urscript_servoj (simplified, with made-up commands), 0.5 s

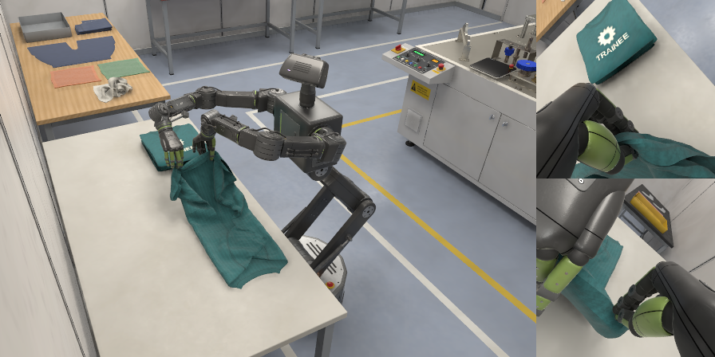R joints 92 30 -80 63 -52 75 118, 562 -83 218, 1 19 -98, -5 98 19, 0, tips 16 45 124, 22 50 126, 7 52 127, -13 47 121, -28 49 109. L joints 111 11 -99 87 116 -59 -14, 427 -91 212, 0 17 -99, -6 98 17, 0, tips 16 -31 123, 21 -45 124, 5 -44 124, -12 -47 122, -28 -103 103. Torso joints 369. Base. Camera 991 1458 1274, -39 -71 -58, -88 47 2
right: servoj([1.6065, 0.5236, -1.3990, 1.1025, -0.9145, 1.3119, 2.0564])
right: rq_move(255)
right: set_thumb([0.016, 0.045, 0.124])
right: set_index([0.022, 0.050, 0.126])
right: set_middle([0.007, 0.052, 0.127])
right: set_ring([-0.013, 0.047, 0.121])
right: set_little([-0.028, 0.049, 0.109])
left: servoj([1.9311, 0.1866, -1.7240, 1.5264, 2.0292, -1.0376, -0.2448])
left: rq_move(255)
left: set_thumb([0.016, -0.031, 0.123])
left: set_index([0.021, -0.045, 0.124])
left: set_middle([0.005, -0.044, 0.124])
left: set_ring([-0.012, -0.047, 0.122])
left: set_little([-0.028, -0.103, 0.103])
set_torso([0.369])
set_base([0.000, 0.000, 0.0000])

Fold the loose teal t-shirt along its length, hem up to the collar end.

right: servoj([1.4628, 0.6233, -1.3625, 1.0730, -0.8696, 1.3138, 1.8578])
right: set_thumb([0.021, 0.083, 0.101])
right: set_index([0.018, 0.024, 0.112])
right: set_middle([0.005, 0.037, 0.118])
right: set_ring([-0.013, 0.048, 0.122])
right: set_little([-0.028, 0.048, 0.109])
left: servoj([1.8441, -0.0396, -1.7717, 1.3303, 1.9526, -1.0568, -0.2177])
left: set_thumb([0.017, -0.041, 0.120])
left: set_index([0.020, -0.037, 0.120])
left: set_middle([0.004, -0.043, 0.122])
set_base([0.000, 0.000, -0.0002])
